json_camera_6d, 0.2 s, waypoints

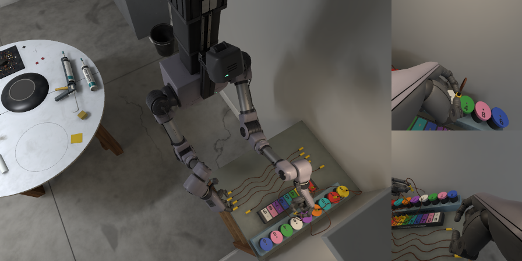R 160 323 1122, 66 1 75, 28 93 -25, 9, tips 15 30 108, 22 63 109, 5 44 74, -11 40 66, -27 37 59. L 456 379 1087, -43 81 40, -86 -50 8, 0, tips 15 -36 109, 22 -57 110, 5 -45 63, -12 -43 56, -28 -40 51. Base. Camera 1367, -1 -38 -92
{"right": {"position": [0.160, 0.323, 1.122], "rotation": [0.702, -0.375, -0.606, 0.278, 0.927, -0.251], "gripper": 0.009, "thumb": [0.015, 0.030, 0.108], "index": [0.022, 0.063, 0.109], "middle": [0.005, 0.044, 0.074], "ring": [-0.011, 0.040, 0.066], "little": [-0.027, 0.037, 0.059]}, "left": {"position": [0.456, 0.379, 1.087], "rotation": [-0.264, 0.313, -0.912, -0.864, -0.497, 0.079], "gripper": 0.000, "thumb": [0.015, -0.036, 0.109], "index": [0.022, -0.057, 0.110], "middle": [0.005, -0.045, 0.063], "ring": [-0.012, -0.043, 0.056], "little": [-0.028, -0.040, 0.051]}, "base": [0.000, 0.000, 0.000]}

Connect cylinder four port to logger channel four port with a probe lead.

{"right": {"position": [0.160, 0.323, 1.122], "rotation": [0.701, -0.375, -0.606, 0.279, 0.927, -0.250], "gripper": 0.008, "thumb": [0.015, 0.030, 0.108], "index": [0.022, 0.063, 0.109], "middle": [0.005, 0.044, 0.073], "ring": [-0.011, 0.040, 0.066], "little": [-0.027, 0.038, 0.059]}, "left": {"position": [0.459, 0.424, 1.100], "rotation": [-0.211, 0.322, -0.923, -0.904, -0.422, 0.059], "gripper": 0.000, "thumb": [0.019, -0.053, 0.099], "index": [0.021, -0.042, 0.100], "middle": [0.005, -0.045, 0.062], "ring": [-0.012, -0.043, 0.056], "little": [-0.027, -0.040, 0.051]}, "base": [0.000, 0.000, 0.000]}
